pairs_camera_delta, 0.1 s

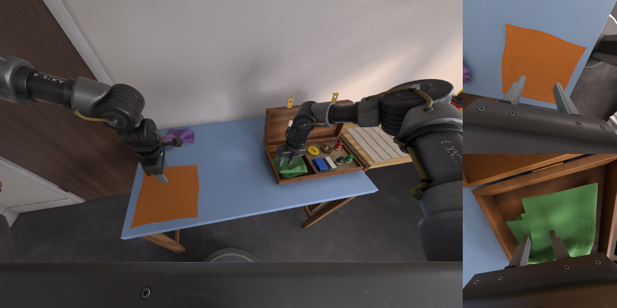R 260 45 755, -1 62 78, 98 -13 12, 40. L -248 70 576, 0 62 79, 18 77 -61, 56. Base. Head 0 52. Camera 647, 0 -62 -78

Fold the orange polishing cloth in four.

R: position x=+1 y=+9 z=-7 | L: position x=+0 y=+0 z=+0 | base forward=+0 left=+0 turn_left=+0.0 | head pan=+0.1 tilt=+0.0
